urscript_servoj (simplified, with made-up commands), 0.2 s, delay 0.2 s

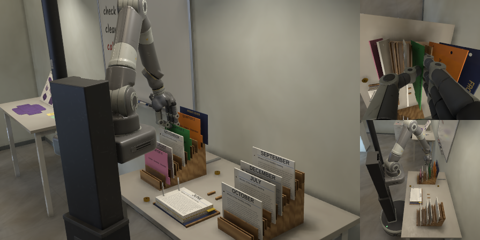R joints -26 30 4 116 -38 30 64, 550 217 251, 26 -7 -96, 93 -25 27, 0, tips 0 -7 171, 30 12 190, 0 11 189, -30 12 189. Torso joints 920. Base. Camera -889 -1151 861, 71 64 -28, 66 -75 -6
servoj([-0.4590, 0.5240, 0.0657, 2.0267, -0.6692, 0.5214, 1.1086])
rq_move(255)
set_thumb([0.000, -0.007, 0.171])
set_index([0.030, 0.012, 0.190])
set_middle([0.000, 0.011, 0.189])
set_ring([-0.030, 0.012, 0.189])
set_torso([0.920])
set_base([0.000, 0.000, 0.0000])

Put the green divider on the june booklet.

servoj([-0.4341, 0.4333, 0.1024, 2.0296, -0.6435, 0.6183, 1.0174])
set_thumb([0.000, 0.007, 0.163])
set_index([0.030, 0.005, 0.188])
set_middle([0.000, 0.008, 0.189])
set_ring([-0.030, 0.010, 0.189])
set_base([0.000, 0.000, 0.0004])
